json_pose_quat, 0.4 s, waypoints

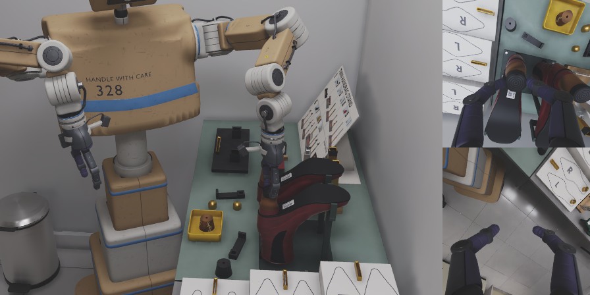R 386 -168 341, 7 13 -99, 96 26 10, 57, tips 0 -37 146, 0 36 147. L 458 277 257, 1 0 -100, -99 14 0, 32, tips 0 24 145, 0 -24 146. Base. Camera 1560 -250 1106, -81 29 -51, 33 94 1
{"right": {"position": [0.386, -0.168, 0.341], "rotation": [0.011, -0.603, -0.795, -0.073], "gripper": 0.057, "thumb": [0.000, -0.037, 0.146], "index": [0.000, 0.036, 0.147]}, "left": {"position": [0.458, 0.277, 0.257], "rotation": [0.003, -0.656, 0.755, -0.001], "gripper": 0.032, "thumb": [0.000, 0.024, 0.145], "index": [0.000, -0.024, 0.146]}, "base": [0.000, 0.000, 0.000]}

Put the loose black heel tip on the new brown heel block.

{"right": {"gripper": 0.056}, "left": {"position": [0.457, 0.277, 0.256], "rotation": [0.001, -0.260, 0.966, 0.001], "gripper": 0.017, "thumb": [0.000, 0.012, 0.141], "index": [0.000, -0.006, 0.140]}}
